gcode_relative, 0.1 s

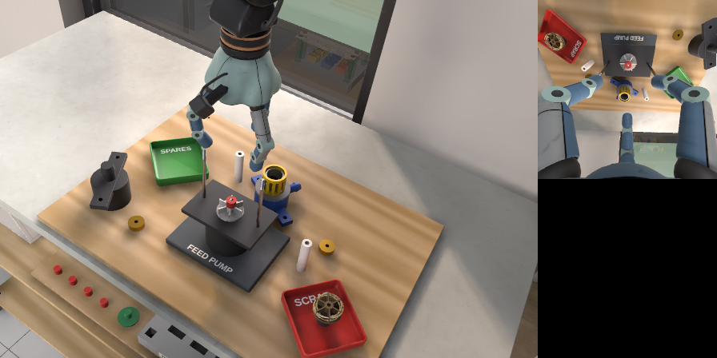R 457 -174 234, 1 0 -100, 58 81 0, 77, tips 0 -47 147, 40 23 146, -40 23 147. Camera -19 -392 689, 67 24 -71, 41 -91 9

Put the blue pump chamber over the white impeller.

G91 G1 X16.7 Y-3.3 Z-15.0 A0.0 B0.0 C3.9 S76.7
